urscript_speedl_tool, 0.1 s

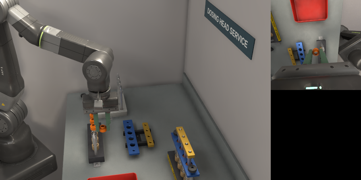R -122 659 865, 0 100 0, -99 0 -15, 24. Camera 809, -1 51 86, 100 2 0

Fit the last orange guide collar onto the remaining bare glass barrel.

speedl(in_tool([-0.107, 0.087, 0.054, 0.00, 0.00, 0.00]), a=5)
rq_move(255)
